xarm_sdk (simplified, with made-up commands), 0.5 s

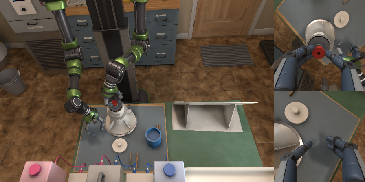R 563 -96 890, 46 11 -88, 54 -82 18, 36, tips 0 -27 145, 12 26 147, -12 26 147. L 465 33 1047, -3 2 -100, 72 -70 -3, 24, tips 0 21 144, 12 -20 145, -12 -21 146. Base. Camera 1101 234 1983, -60 -6 -80, 2 100 -9
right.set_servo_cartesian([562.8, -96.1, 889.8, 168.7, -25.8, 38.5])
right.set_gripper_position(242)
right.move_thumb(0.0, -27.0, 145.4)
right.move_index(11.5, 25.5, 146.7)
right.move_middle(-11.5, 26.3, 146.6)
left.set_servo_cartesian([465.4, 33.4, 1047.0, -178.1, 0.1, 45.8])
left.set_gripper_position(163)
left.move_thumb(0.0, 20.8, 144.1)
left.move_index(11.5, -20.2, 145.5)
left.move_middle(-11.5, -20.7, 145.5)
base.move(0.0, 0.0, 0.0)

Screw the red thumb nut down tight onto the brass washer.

right.set_servo_cartesian([563.2, -96.2, 889.6, 168.7, -25.8, 38.5])
right.set_gripper_position(244)
right.move_thumb(0.0, -27.5, 145.6)
right.move_index(11.5, 26.0, 147.2)
right.move_middle(-11.5, 26.0, 147.2)
left.set_servo_cartesian([464.6, 34.1, 1047.0, -178.0, 0.1, 34.8])
left.set_gripper_position(63)
left.move_thumb(0.0, 11.5, 140.8)
left.move_index(11.5, -11.8, 142.8)
left.move_middle(-11.5, -13.1, 143.8)
base.move(-0.1, 0.1, 0.0)
